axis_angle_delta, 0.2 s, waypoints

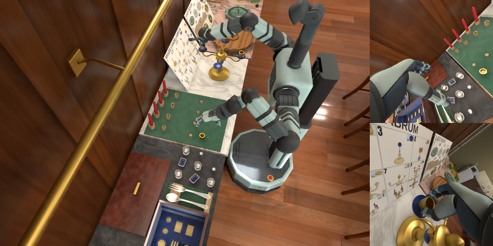R 552 -326 220, 0 0 -100, 5 -100 0, 22, tips 12 22 104, 21 56 105, 5 57 105, -9 36 47. L 424 369 354, 0 0 -100, -100 -1 0, 81, tips 13 10 103, 18 -89 104, 3 -89 105, -11 -90 102. Base. Camera 388 1034 1344, 12 -55 -83, -98 -19 -2

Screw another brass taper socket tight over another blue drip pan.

right position: 0.0 0.1 0.0; rotation: -0.03 0.03 -1.00 2.0; gripper: 0.7; thumb: 1.1 3.3 -1.6; index: -0.3 -1.9 -0.7; middle: -0.1 -1.8 -0.8; ring: 0.0 0.0 0.0
left position: 0.0 0.0 0.0
base: 0.0 0.0 0.0
